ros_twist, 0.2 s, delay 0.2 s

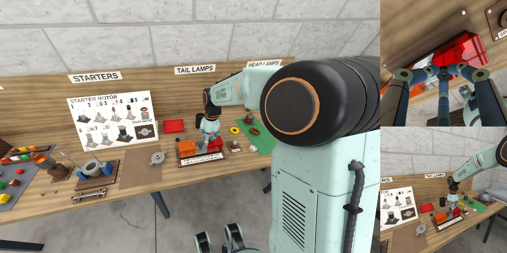R 464 6 107, -1 0 -100, -88 -48 1, 18, tips 0 -17 145, 15 7 145, -16 9 145. Base. Camera 62 192 615, 71 -16 -69, -22 -98 0

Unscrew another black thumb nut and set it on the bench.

twist: {linear: {x: 0.000, y: 0.000, z: 0.002}, angular: {x: 0.04, y: -0.01, z: 1.28}}
gripper: {position: 0.003}
thumb: {thumb_x: 0.000, thumb_y: 0.000, thumb_z: 0.000}
index: {index_x: 0.000, index_y: 0.000, index_z: 0.000}
middle: {middle_x: 0.000, middle_y: 0.000, middle_z: 0.000}
cmd_vel: {linear: {x: 0.000, y: 0.000}, angular: {z: 0.00}}
